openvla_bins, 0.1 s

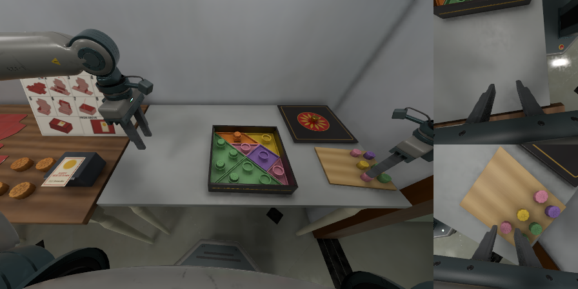R 561 93 508, 0 66 75, 91 -31 27, 40. L -247 -17 491, 0 66 75, -4 75 -66, 49. Base. Camera 1289, 0 -66 -75

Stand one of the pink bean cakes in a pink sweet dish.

128 132 133 128 128 128 79 128 128 128 128 128 128 98 128 128 128
